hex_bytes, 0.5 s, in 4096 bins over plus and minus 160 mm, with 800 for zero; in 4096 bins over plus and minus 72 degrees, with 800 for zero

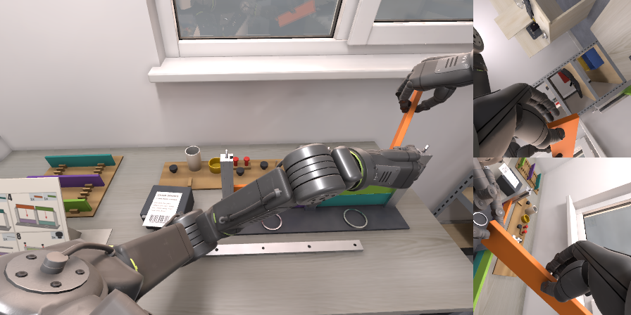R 338 220 397, 22 89 40, -85 -2 52, 4, tips 13 30 104, 20 46 105, 5 46 105, -8 35 48, -18 34 44. L 281 275 310, 55 17 82, -83 -1 56, 17, tips 12 -24 104, 19 -54 105, 5 -54 105, -8 -35 50, -18 -34 45. Base. Head 32 41. Camera 604, 0 66 75, 100 0 0

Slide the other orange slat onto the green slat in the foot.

7FC8158FD81987796AFFF800800800800800800800800800800800800800800800737B9A83C79A7C87EECA880080080080C7FA8008008008008017F68187F87FD800800800800800800
